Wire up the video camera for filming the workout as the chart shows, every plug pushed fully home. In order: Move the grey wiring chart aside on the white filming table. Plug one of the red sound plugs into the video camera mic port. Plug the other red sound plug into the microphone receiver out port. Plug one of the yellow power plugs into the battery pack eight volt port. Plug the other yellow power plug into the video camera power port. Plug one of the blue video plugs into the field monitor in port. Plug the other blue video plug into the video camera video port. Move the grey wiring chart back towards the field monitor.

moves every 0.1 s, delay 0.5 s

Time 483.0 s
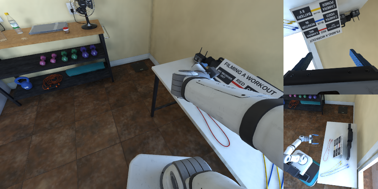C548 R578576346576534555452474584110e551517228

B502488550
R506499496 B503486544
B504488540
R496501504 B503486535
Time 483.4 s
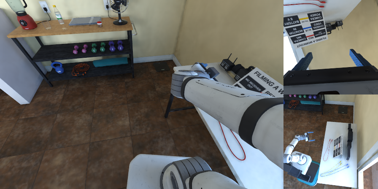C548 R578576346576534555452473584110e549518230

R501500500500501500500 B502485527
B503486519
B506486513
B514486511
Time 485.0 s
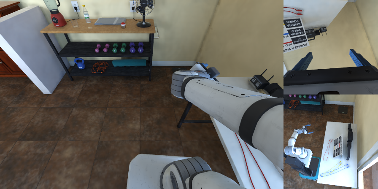C548 R578576346577534554452473584110e549518230

B519497529
B509497526
B503497517
B501498504
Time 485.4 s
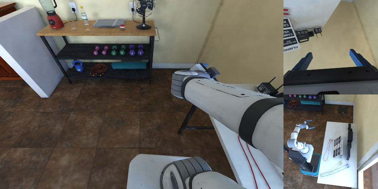C548 R578576346577534554453473584110e549518229

B500498492
B500498480
R501500499 B500498464
R501500500 B501498451
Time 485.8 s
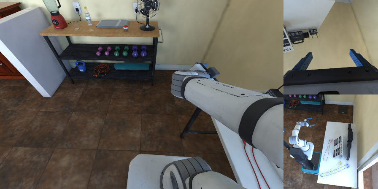C548 R578576346577534554453473584110e549518230

B501498441
R501500500 B501499433
B500499423
B501499414
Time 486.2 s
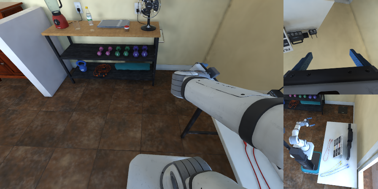C548 R578576346577534554453473584110e549518230

B501499406
B501500400
R500500499 B500500392
B500501385
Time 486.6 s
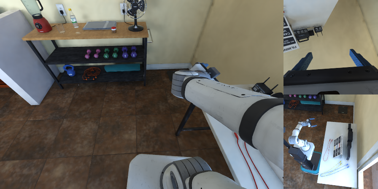C548 R579576346577534554453473584110e549518230

B500501381
R500500500500501500500 B501501380
B502502375
B500504375
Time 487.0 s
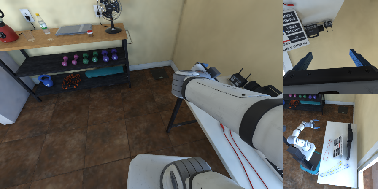C548 R579576346577534554452473584110e549518230

R499499498 B500505376
B502502376
B503504380
B500508388
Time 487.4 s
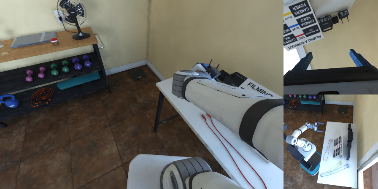C548 R579576346577534554453473584110e549518230

B502505392
B504503395
B501508404
R492497495 B501508414
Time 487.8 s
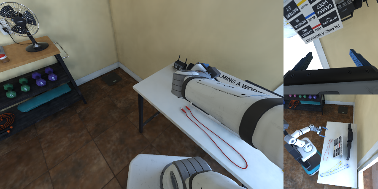C548 R579576346577534554453473584110e549518230

B503504422
B501508426
B500510437
B503506448
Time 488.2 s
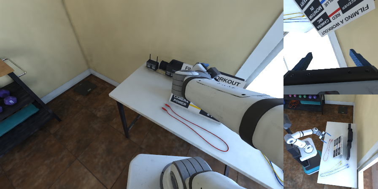C548 R578577346577535554453473584110e546518228

R506502505 B504507452
R499500501500499500500 B503509460
B504508465
B503508471
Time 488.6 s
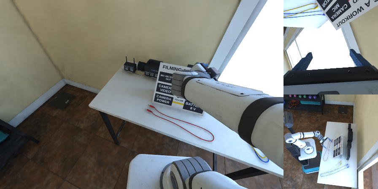C548 R578577346577535554453473584110e547518229

hold
hold
R500500500
hold
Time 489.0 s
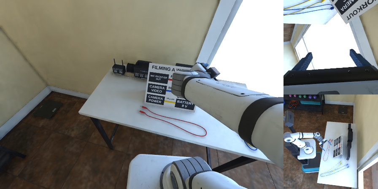C548 R579575346577534554453473584110e550517231

hold
hold
hold
hold
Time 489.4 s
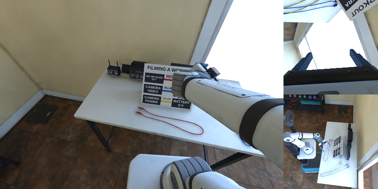C548 R579575346577534555453473584110e549518230

hold
hold
R495505517494503508460 B500500500
R490511534487506516500
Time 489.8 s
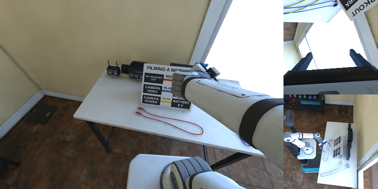C548 R578576346577534554453473584110e549518230

R486514545486507520500
R485513545488507521500
R483511542489508521500
R481511542490509520500
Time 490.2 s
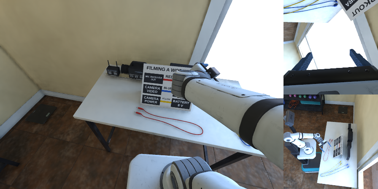C548 R578576347576536554453473584110e549518230

R480512543491509520500
R479512541492510521500
R478512537492511521500
R477512535492511521500
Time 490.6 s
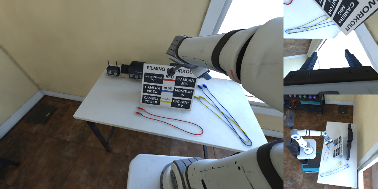C548 R572581365566566536470479593076e544512253

R476512533492510522500
R476511531492510522500
R477510527492509520500
R480509522492508517500
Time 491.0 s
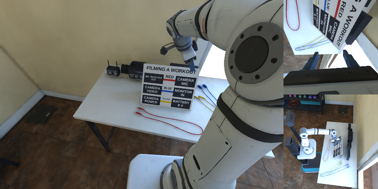C548 R564587383546587517490486599070e541513279

R484506516494506514500
R489504511496505510500
R494501506498503506500
hold
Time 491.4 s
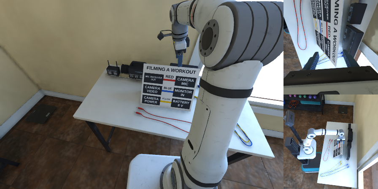C548 R553592397518598500509499600070e542519302

hold
R500500499
R501503500499499500500
R504516500493499501500
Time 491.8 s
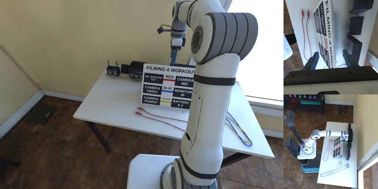C548 R547594403499600490517510598070e544526315

R506530501487500502500
R505539501485500502500
R501540497485500502500
R499534492489500502500
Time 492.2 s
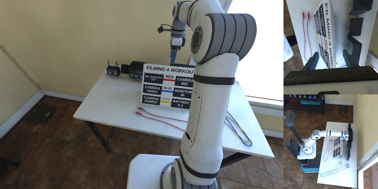C548 R547594404498600490517510598070e544526316

R499527492495500501500
R499517493
R499509496
hold
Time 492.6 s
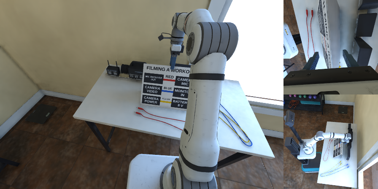C548 R549608403496596472515528595070e545533326

R500501500
R500500500500500500460
R500500500500500500460
R500500500500500500460
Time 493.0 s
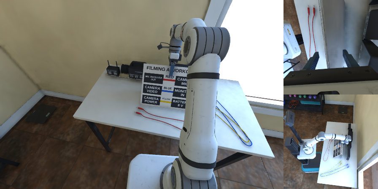C548 R548618401494594465515535592070e546537331

R500499500500500500460
R500499500500500500460
R500500500500500500460
R500500499500500500460
hold
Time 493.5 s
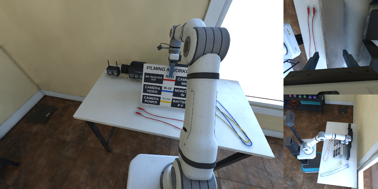C548 R548619401494594465515535592068e546537331

hold
hold
R499488500
R495477499
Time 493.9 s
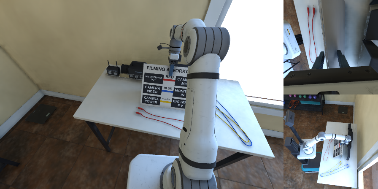C548 R548619401494594465515535592034e546537331

R486475496
R477481493
R466489491
R458494489
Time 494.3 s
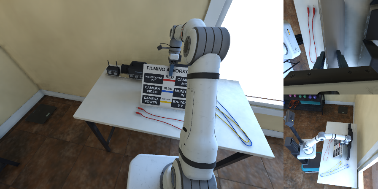C548 R548618400494594465515535592033e545537331

R452497487499501500500
R450499486
R450499485500501500500
R450499485
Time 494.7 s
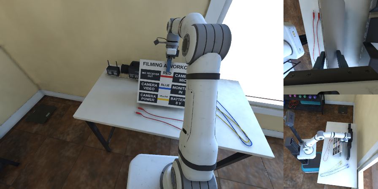C548 R541609399495594465515535592033e543535328

R451499486
R451499486
R450499486499501501500
R450499486
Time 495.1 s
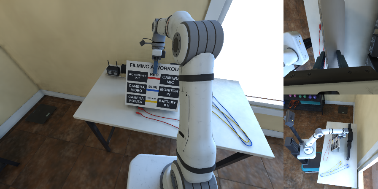C548 R520609393495594465516535592033e535532324

R450500486
R451499486500501500500
R451499486
R450499486
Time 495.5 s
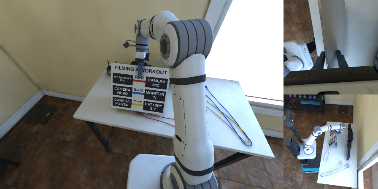C548 R498609387494594465517535592033e527530320

R450499486
R450499486
R451499486500501501500
R453500487
